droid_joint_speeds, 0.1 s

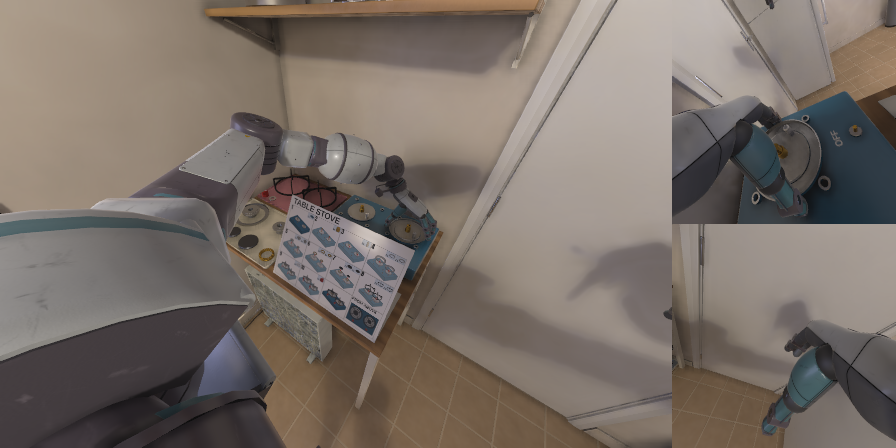R joints 87 64 -82 115 -126 68 -123, 672 -287 245, 0 0 -100, 100 0 0, 119, tips 21 -14 152, 30 130 154, 6 130 155. L joints 93 52 -107 76 129 -47 -66, 736 308 91, -1 -1 -100, -34 94 -1, 119, tips 22 19 148, 30 -139 150, 6 -138 151. Torso joints 561. Base. Head 45 42. Camera 96 59 688, 53 53 -67, 71 -71 0

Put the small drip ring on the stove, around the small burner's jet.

[0.00, 0.01, 0.00, 0.02, 0.00, 0.00, 0.01, 0.00, 0.000, 0.000, 0.000, 0.000, 0.000, 0.000, 0.000, 0.000, 0.000, 0.13, 0.08, 0.04, 0.13, -0.08, -0.09, 0.15, 0.00, -0.001, 0.010, -0.007, 0.001, -0.018, -0.019, 0.000, 0.000, 0.000, 0.001, 0.000, 0.000, 0.00, 0.00, 0.00]
